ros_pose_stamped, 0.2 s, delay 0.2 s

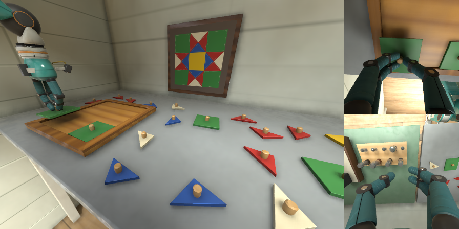R 374 -540 297, -1 0 -100, 0 100 0, 28, tips 0 -23 145, 12 22 147, -12 22 147. L 345 565 73, 0 0 -100, 4 -100 0, 4, tips 0 10 145, 12 -12 147, -12 -10 147. Base. Camera 184 41 209, 82 40 -41, 44 -90 0
right_pose: {position: {x: 0.3744, y: -0.5404, z: 0.2968}, orientation: {x: -0.001, y: -1.000, z: 0.001, w: 0.007}}
right_gripper: {position: 0.0284}
right_thumb: {thumb_x: 0.0000, thumb_y: -0.0233, thumb_z: 0.1451}
right_index: {index_x: 0.0115, index_y: 0.0222, index_z: 0.1465}
right_middle: {middle_x: -0.0115, middle_y: 0.0222, middle_z: 0.1465}
left_pose: {position: {x: 0.3451, y: 0.5649, z: 0.0733}, orientation: {x: 1.000, y: 0.020, z: 0.001, w: 0.001}}
left_gripper: {position: 0.0043}
left_thumb: {thumb_x: 0.0000, thumb_y: 0.0103, thumb_z: 0.1454}
left_index: {index_x: 0.0115, index_y: -0.0118, index_z: 0.1467}
left_middle: {middle_x: -0.0115, middle_y: -0.0105, middle_z: 0.1469}
base: {forward: 0.0000, left: 0.0000, turn_left: 0.000}

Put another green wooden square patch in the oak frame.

right_pose: {position: {x: 0.3746, y: -0.5407, z: 0.2964}, orientation: {x: -0.001, y: -1.000, z: 0.001, w: 0.007}}
right_gripper: {position: 0.0286}
right_thumb: {thumb_x: 0.0000, thumb_y: -0.0238, thumb_z: 0.1451}
right_index: {index_x: 0.0115, index_y: 0.0225, index_z: 0.1466}
right_middle: {middle_x: -0.0115, middle_y: 0.0225, middle_z: 0.1466}
left_pose: {position: {x: 0.3450, y: 0.5662, z: 0.0715}, orientation: {x: 1.000, y: 0.019, z: 0.001, w: -0.001}}
left_gripper: {position: 0.0000}
left_thumb: {thumb_x: 0.0000, thumb_y: 0.0071, thumb_z: 0.1439}
left_index: {index_x: 0.0115, index_y: -0.0097, index_z: 0.1464}
left_middle: {middle_x: -0.0115, middle_y: -0.0075, middle_z: 0.1455}
base: {forward: -0.0001, left: 0.0002, turn_left: 0.000}
